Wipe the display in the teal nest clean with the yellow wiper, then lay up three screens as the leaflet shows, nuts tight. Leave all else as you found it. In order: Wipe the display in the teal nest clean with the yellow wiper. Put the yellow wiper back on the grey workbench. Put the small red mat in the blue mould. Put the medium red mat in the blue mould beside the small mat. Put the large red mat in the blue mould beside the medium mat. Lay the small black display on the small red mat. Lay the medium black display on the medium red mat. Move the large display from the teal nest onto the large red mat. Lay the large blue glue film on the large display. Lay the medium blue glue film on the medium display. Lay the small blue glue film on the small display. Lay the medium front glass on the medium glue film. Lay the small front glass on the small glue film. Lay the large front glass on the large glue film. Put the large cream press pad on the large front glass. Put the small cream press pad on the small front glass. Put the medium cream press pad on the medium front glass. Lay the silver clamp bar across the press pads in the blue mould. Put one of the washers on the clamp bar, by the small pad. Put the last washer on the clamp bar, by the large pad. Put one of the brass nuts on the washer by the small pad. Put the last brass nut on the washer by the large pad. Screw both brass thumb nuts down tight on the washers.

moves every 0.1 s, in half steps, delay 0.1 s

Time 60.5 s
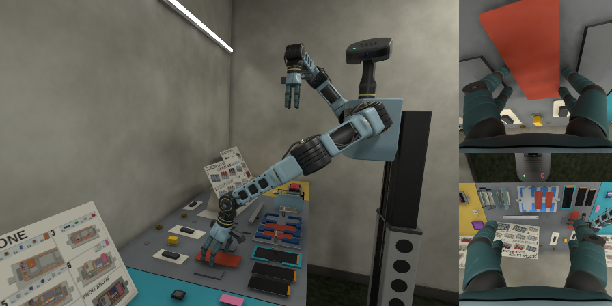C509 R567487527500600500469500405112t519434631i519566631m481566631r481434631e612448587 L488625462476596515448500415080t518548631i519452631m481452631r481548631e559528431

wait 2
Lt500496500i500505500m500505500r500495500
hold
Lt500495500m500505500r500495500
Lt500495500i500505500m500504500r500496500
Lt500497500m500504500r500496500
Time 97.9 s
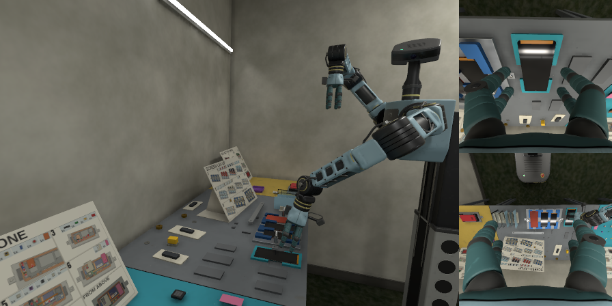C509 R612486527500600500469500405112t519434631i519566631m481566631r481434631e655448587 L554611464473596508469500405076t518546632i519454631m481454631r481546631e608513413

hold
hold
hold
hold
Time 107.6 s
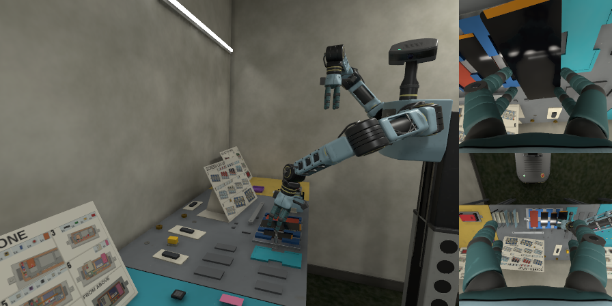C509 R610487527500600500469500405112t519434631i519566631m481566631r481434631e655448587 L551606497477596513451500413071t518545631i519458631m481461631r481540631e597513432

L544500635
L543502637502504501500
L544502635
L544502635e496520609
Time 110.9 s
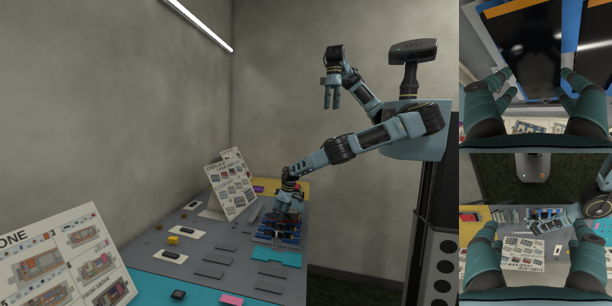C509 R610487527500600500469500405112t519434631i519566631m481566631r481434631e655448587 L565620547486598516448506415071t518545631i519458631m481461631r481540631e602529477

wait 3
L503500499499498502500
L503502499499498506500
L503506499498498508500
L503508499497498510500
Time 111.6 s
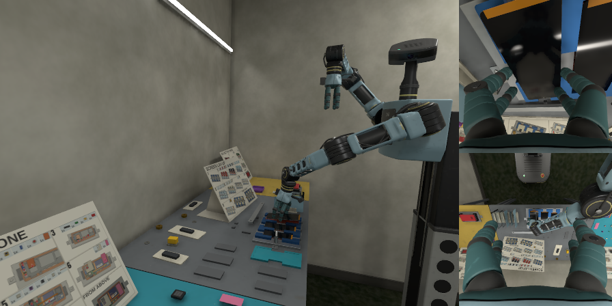C509 R610487527500600500469500405112t519434631i519566631m481566631r481434631e655448587 L565620547484598515448505415071t518545631i519458631m481461631r481540631e602530477

L503510499
L504508500
L503506502
hold
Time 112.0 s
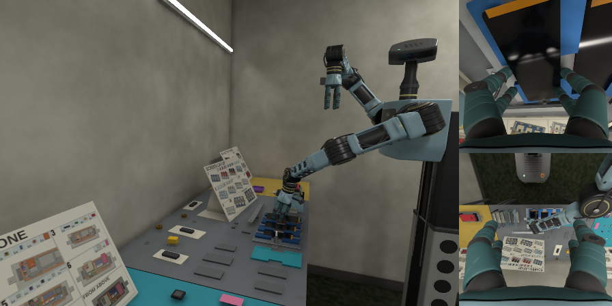C509 R610487527500600500469500405112t519434631i519566631m481566631r481434631e655448587 L565622547480597514449502414071t518545631i519458631m481461631r481540631e602530478

hold
L500502500
hold
L498502499
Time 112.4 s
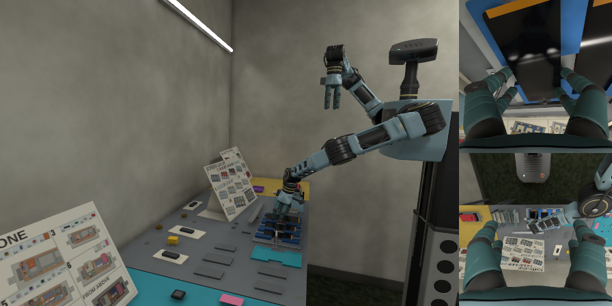C509 R610487527500600500469500405112t519434631i519566631m481566631r481434631e655448587 L565622547480597513449501414071t518545631i519458631m481461631r481540631e603530479

hold
hold
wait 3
L503498499
L505492499
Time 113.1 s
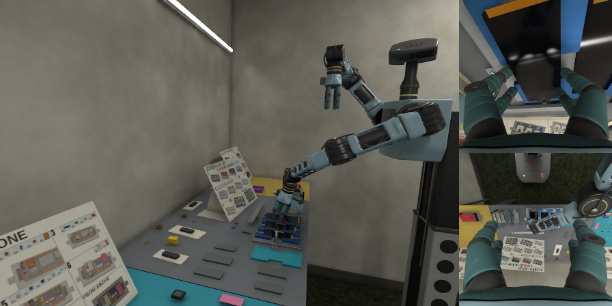C509 R610487527500600500469500405112t519434631i519566631m481566631r481434631e655448587 L564622547480597513449501414071t518545631i519458631m481461631r481540631e603530479

L505488499
L505486499
hold
R505498499
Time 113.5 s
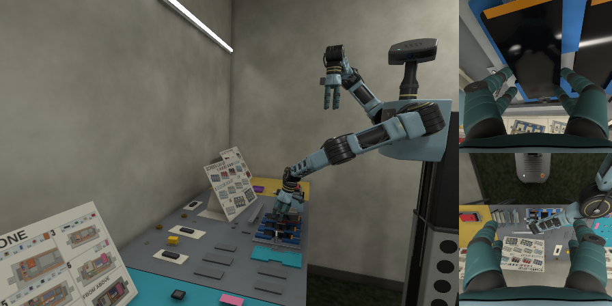C509 R610487527500600500469500405112t519434631i519566631m481566631r481434631e655448587 L565620547481597514449502414071t518545631i519458631m481461631r481540631e602529478

L504496498
hold
hold
hold
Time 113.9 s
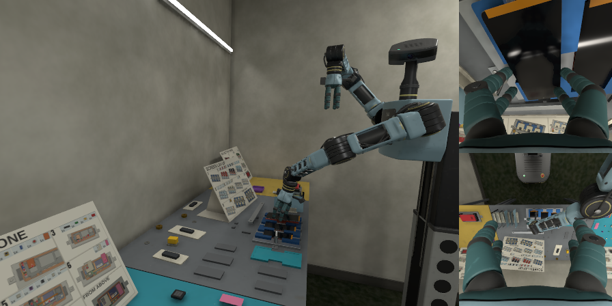C509 R610487527500600500469500405112t519434631i519566631m481566631r481434631e655448587 L565620547481597514449502414071t518545631i519458631m481461631r481540631e602529478

hold
L501504498499500502500
L501508498500500504500
L501510498
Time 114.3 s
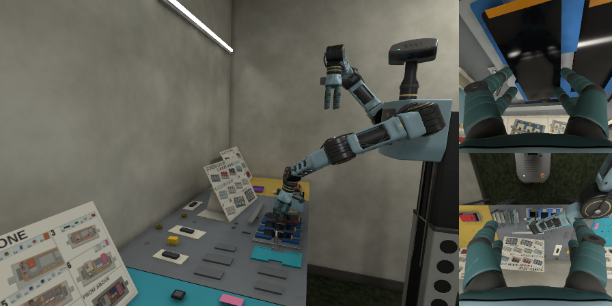C509 R610487527500600500469500405112t519434631i519566631m481566631r481434631e655448587 L565621547480597514449501414071t518545631i519458631m481461631r481540631e602530478

L503510499
L504506500
L503502502
hold
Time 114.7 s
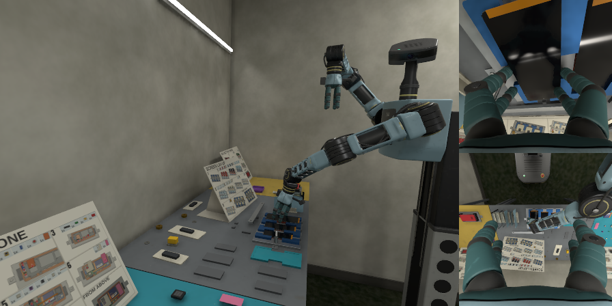C509 R610487527500600500469500405112t519434631i519566631m481566631r481434631e655448587 L565622547479597514449501414071t518545631i519458631m481461631r481540631e602530478

L500502500
hold
L498500499
hold
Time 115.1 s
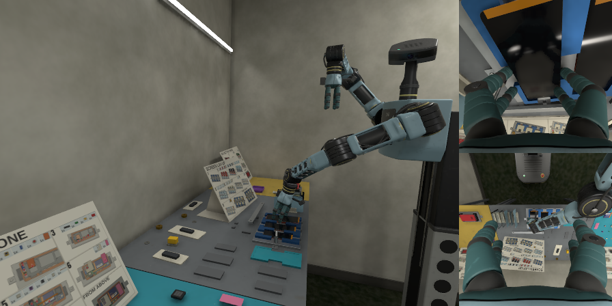C509 R610487527500600500469500405112t519434631i519566631m481566631r481434631e655448587 L564622547479597514449501414071t518545631i519458631m481461631r481540631e603531479

hold
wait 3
Lt500499500i500502500
Lt500501500i500501500
Lt500502500i500498500m500498500r500502500
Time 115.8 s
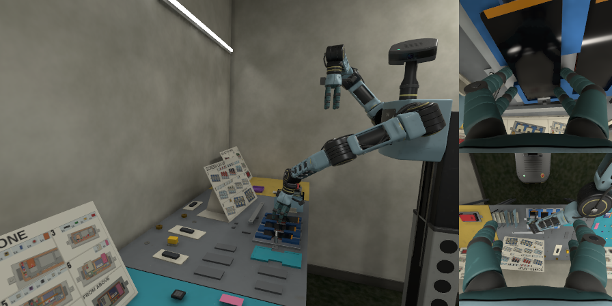C509 R610487527500600500469500405112t519434631i519566631m481566631r481434631e655448587 L564622547479597514449501414072t518545631i519457631m481461631r481540631e603531479

Lt500504500i500496500m500495500r500505500
hold
Lt500501500i500497500m500494500r500506500
Lt500499500i500498500r500506500
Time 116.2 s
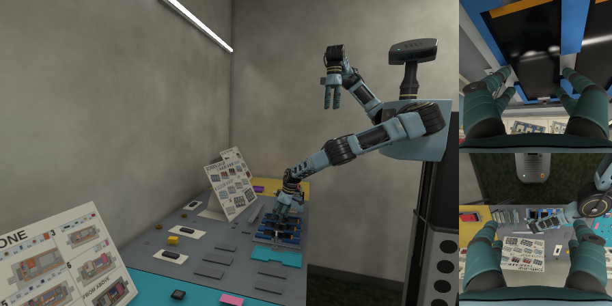C509 R610487527500600500469500405112t519434631i519566631m481566631r481434631e655448587 L564622547479597514449501414079t518549631i519454631m481456631r481542631e603531479

L501498498r500507500
Lr500502500
Lt500499500
hold
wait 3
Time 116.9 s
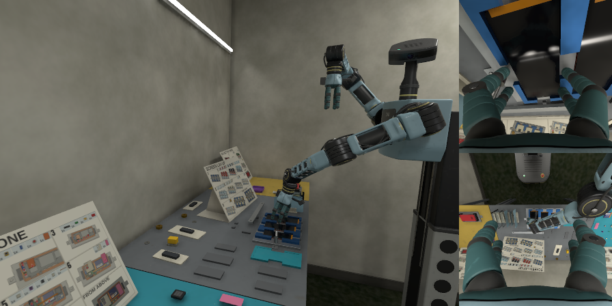C509 R610487527500600500469500405112t519434631i519566631m481566631r481434631e655448587 L564622547479597514449501414078t518547631i519453631m481454631r481547631e603531479

R508500514501500503500t500512500i500488500m500488500r500512500 L503486499
R512504530501500505500 L503468499
R516522556503500511500t500511499i500489499m500489499r500511499 L503440499e473462479
R517546573504500514500t500510499i500490499m500490499r500510499 L502416501503500499500t500502500i500498500m500497500r500502500
R510580573504500516500t500512500i500489500m500489500r500511500e530522578 L496408502514500496500
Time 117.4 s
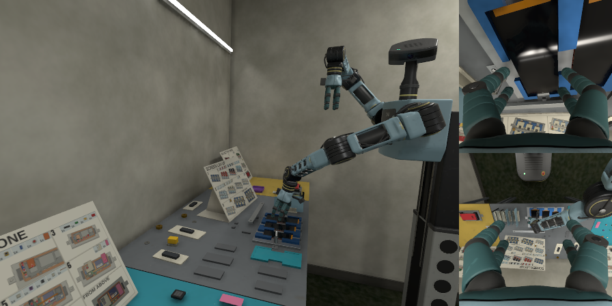C509 R612490534495600501469499405086t519449631i519552631m481552631r481448631e659449595 L564615547478597514449501414079t518548631i519453631m481453631r481547631e599526476

R501608566504500516500t500513500i500488500m500488500r500512500e521526570 L491410504528500491500i500498500
R491626555506500517500t500513500i500488500m500488500r500512500e512530558 L484418507543500486500
R488632548506500517500t500512500i500488500m500488500r500512500e506534550 L479424508557500482500
R487634546506500517500t500512500i500488500m500488500r500512500e501536545 L473426510564502482500
